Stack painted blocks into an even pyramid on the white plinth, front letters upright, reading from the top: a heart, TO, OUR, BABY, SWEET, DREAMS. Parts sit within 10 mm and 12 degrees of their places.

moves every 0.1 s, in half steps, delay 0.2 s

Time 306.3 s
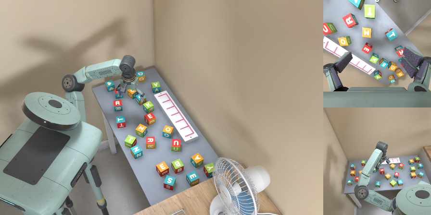C549 R455838566500600500408500539120e376820576

hold
R500496500
R500486500e500486500
R500472500e500472500
R500460500e500460500
R500452500e501456499
R500446500e503452497
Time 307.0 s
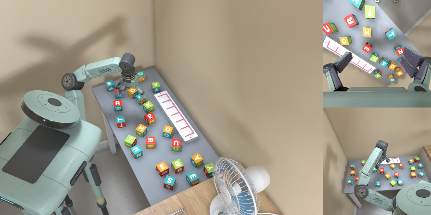C549 R455833566500600500408500539120e376815576

R501450499e501454499
R501458499e500458500
R500460500e500458500
R500460500e500460500
R500462500e499462501
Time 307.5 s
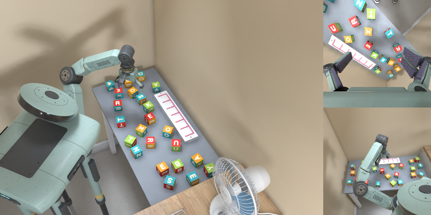C549 R455820566500600500408500539120e377803575

R500460500e500460500
R500460500e500460500
R500460500e500460500
R500460500e499460501
R500460500e499458501
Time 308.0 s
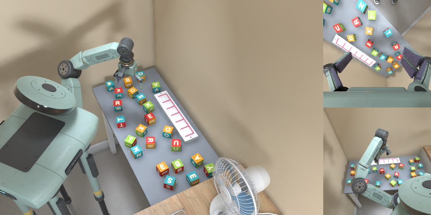C549 R455809566500600500408500539120e377793575

R500466500e497460503
R500478500e495470503
R500490500
hold
hold
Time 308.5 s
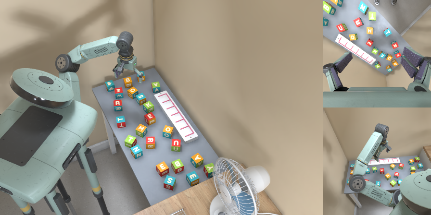C549 R455802566500600500408500539120e376784576

hold
hold
B501500500
B508503500
B517507500
B520508500
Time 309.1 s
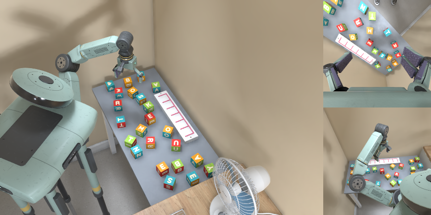C549 R455802566500600500408500539120e376784577

B513505500
hold
hold
hold
hold
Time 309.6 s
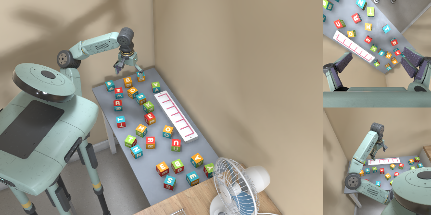C549 R455802572500600500408500539120e377784583

hold
hold
hold
hold
R500504500500500500460
R500512500500498500460
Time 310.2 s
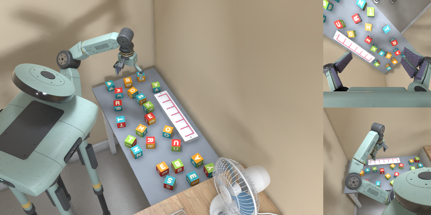C549 R455802572500600500408500539120e377784583

R497532503500494500460
R493550507500486500460
R484568518500468500460
R476576527500450500500
R467582537500432500500
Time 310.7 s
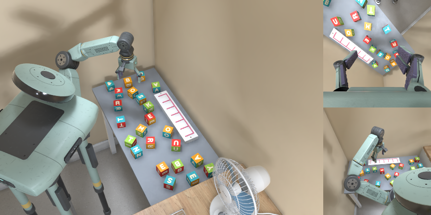C549 R454812574500600500404500528090e372788584

R461582543500420500500e441532500
R459584546500412500500e440532498
R459584546500410500500e442538499
R457582548500410500500e446538497
R459580546501414499500e450528490
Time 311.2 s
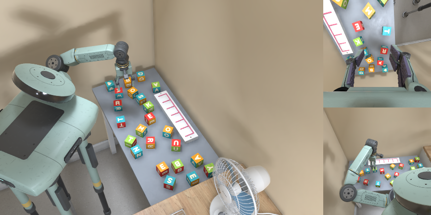C549 R444835585500600500410500457068e357795584

R459582546500412500500e452538494
R459580546500412500500e457542497
R459584546500412500500e460530491
R461582543501416501500e465514485
R468580536503430500500e474512487
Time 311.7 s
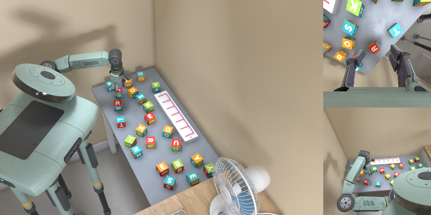C549 R433857598500600499469499405068e345805582

R475580528501444499500
R484578518500464500500
R492576509500482500500
R497562503
R499544501
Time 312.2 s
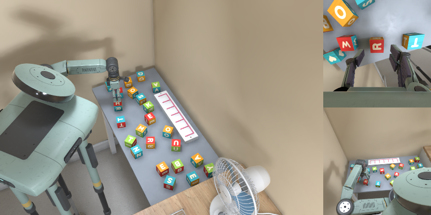C549 R427878604500600499512499401068e340810582

R500524500
hold
R500502500
hold
hold
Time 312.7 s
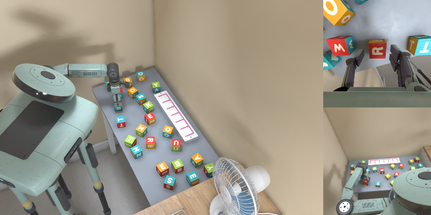C549 R427884604500600500513500401068e340813583

R497510497501498501500
R494522495
R496536496500498500500
R497544500
R497546500
R499542499
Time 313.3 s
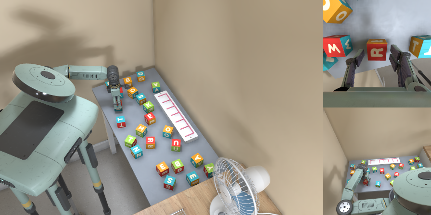C549 R426891604500600500514500401068e340816583

R501528499
R500516500500500500474
hold
hold
R500500500
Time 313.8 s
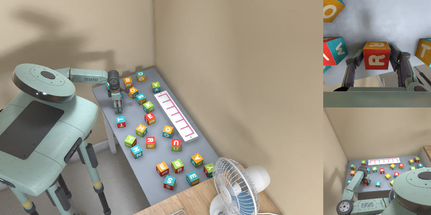C549 R426898604500600500514500401063e340819584

hold
hold
hold
hold
hold
